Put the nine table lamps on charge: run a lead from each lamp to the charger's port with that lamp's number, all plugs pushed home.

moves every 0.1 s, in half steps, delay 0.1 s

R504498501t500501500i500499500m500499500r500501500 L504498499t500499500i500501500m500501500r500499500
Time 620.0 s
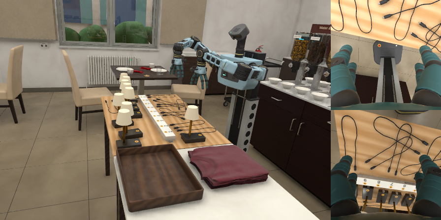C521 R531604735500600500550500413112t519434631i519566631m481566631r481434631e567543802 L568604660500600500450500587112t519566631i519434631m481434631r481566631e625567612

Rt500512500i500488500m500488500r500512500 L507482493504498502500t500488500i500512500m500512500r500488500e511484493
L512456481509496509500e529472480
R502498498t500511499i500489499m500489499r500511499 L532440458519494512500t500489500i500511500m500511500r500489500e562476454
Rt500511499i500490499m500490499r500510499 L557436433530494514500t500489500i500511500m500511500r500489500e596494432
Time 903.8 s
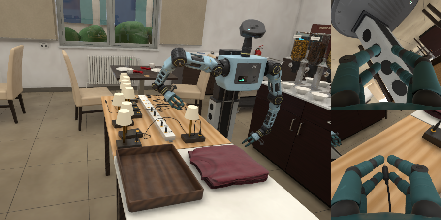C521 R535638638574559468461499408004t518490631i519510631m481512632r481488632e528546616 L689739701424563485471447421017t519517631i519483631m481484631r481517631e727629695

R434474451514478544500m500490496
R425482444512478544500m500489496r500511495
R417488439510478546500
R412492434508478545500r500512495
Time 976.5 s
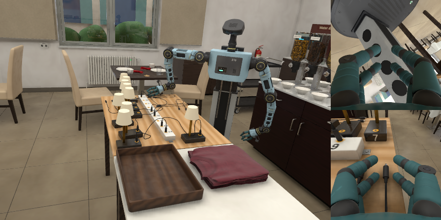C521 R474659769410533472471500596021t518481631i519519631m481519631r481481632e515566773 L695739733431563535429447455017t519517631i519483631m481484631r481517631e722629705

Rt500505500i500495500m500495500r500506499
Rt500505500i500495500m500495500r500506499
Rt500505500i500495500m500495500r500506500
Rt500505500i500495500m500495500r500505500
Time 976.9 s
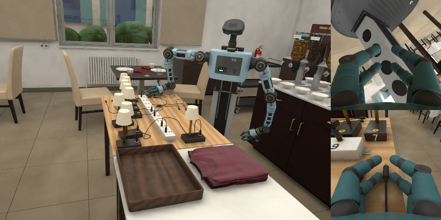C521 R474659769410533472471500596009t518487631i519513631m481514631r481487631e515566773 L695739733431563535429447455017t519517631i519483631m481484631r481517631e722629705

Rt500505500i500495500m500500499r500499500
Rt500505500i500495500m500500499r500499499
Rt500505500i500495500
Rt500500499i500500499m500498500r500503500
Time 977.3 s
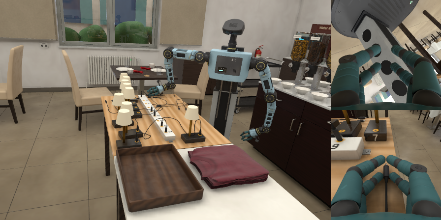C521 R474659769410533472471500596000t518493631i519508631m481514631r481487631e515566773 L695739733431563535429447455017t519517631i519483631m481484631r481517631e722629705

R502488498t500498500i500501500m500497500r500503500
R502476498t500497500i500502500m500496500
R500456500i500502500
R500446500t500498500e514444518
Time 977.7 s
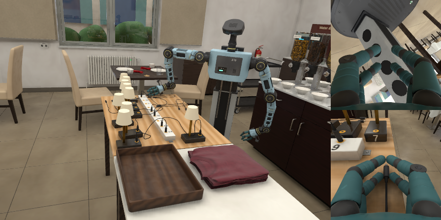C521 R474657769410533472471500596001t518491631i519509631m481514632r481487632e515563774 L695739733431563535429447455017t519517631i519483631m481484631r481517631e722629705

R500454500m500496499r500503499
R502472498m500495499r500504499
Rm500494499r500505499
hold
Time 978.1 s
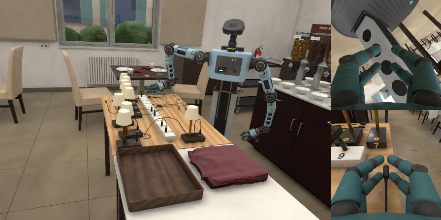C521 R474651769410533473471500596004t518490631i519510631m481513632r481487632e517557776 L695739733431563535429447455017t519517631i519483631m481484631r481517631e722629705

Rm500494498r500506498
Rm500494498
Rm500493497r500507497
hold
R500500500m500492497r500508497
R500500502
Rm500492497r500509497
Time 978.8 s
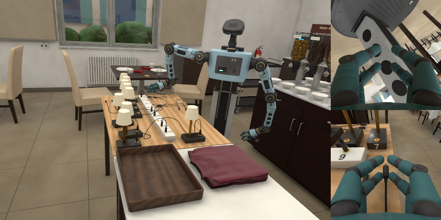C521 R474651769410533472471500596004t518490631i519510631m481512632r481487632e517557776 L695739733431563535429447455017t519517631i519483631m481484631r481517631e722629705

hold
Rm500491496r500510496
hold
Rm500490496r500510496
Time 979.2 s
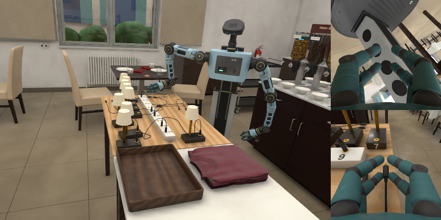C521 R474651770410533472471500596004t518490631i519510631m481512632r481488632e517557776 L695739733431563535429447455017t519517631i519483631m481484631r481517631e722629705

Rr500511496
R502498498500506500500
R502498496500514498500m500489496r500511495
R503498492501524494500r500512495
R501498490504534488500
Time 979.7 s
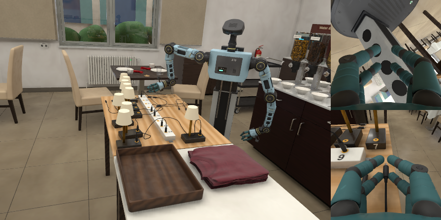C521 R474651769409533476475500597004t518490631i519510631m481512632r481488632e517556776 L695739733431563535429447455017t519517631i519483631m481484631r481517631e722629705

R498498488504540484500m500488495r500512495
R496498487503544478500
R494498487501544476500m500487495r500513495
R492498487499544474500
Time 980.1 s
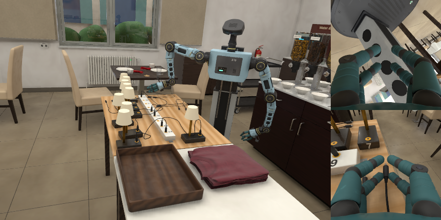C521 R474651768409542497496500600004t518490631i519510631m481512632r481488632e519551777 L695739733431563535429447455017t519517631i519483631m481484631r481517631e722629705

R489496489497544473500r500514494
R487496488496544471500m500486494
R485496490494544471500
R485496490491544473500r500514494
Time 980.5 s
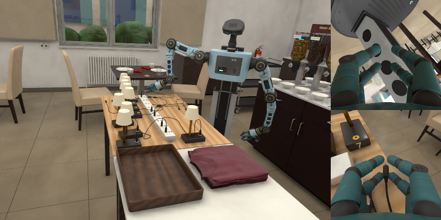C521 R472651767416553515517500598004t518490631i519510631m481512632r481488632e521548778 L695739733431563535429447455017t519517631i519483631m481484631r481517631e722629705

R483494492489544472500m500485494
R483496492489544474500r500515494e507494509
R481494493487544474500m500484493r500515493
R479494493487544474500
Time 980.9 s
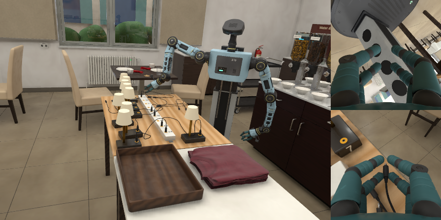C521 R469651767431565531540500591004t518490631i519510631m481512632r481488632e522546779 L695739733431563535429447455017t519517631i519483631m481484631r481517631e722629705

R479494493485544476500r500516493
R479494493483544478500
R479496493481544477500m500483493
R479494493480544479500m500483492r500516493
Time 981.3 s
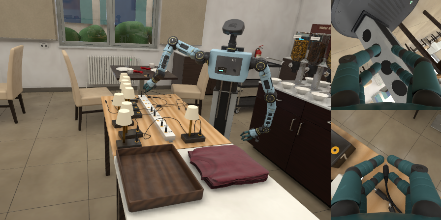C521 R466650766451577540564500577004t518490631i519510631m481512632r481489631e522546779 L695739733431563535429447455017t519517631i519483631m481484631r481517631e722629705

R477494493478544481500r500517493
R477494493478544483500m500482492
R476494495478544483500r500517492
R478494495476544485500
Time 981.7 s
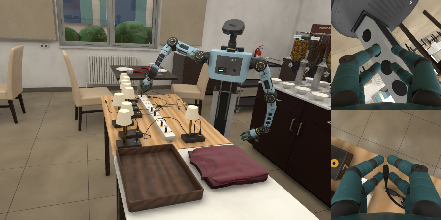C521 R462650765469586541580500560004t518490631i519510631m481512632r481488632e520549779 L695739733431563535429447455017t519517631i519483631m481484631r481517631e722629705

R478494495476544487500m500481491r500518492
R479494493475544489500
R481494493473544488500
R481494493473544490500r500518491
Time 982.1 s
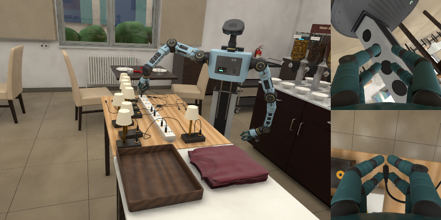C521 R459649764486593534592500538004t518490631i519510631m481512632r481489632e519553778 L695739733431563535429447455017t519517631i519483631m481484631r481517631e722629705

R481494493473544492500m500480490r500519491
R481494493472542494500
R481494491472542496500
R481494489472544498500
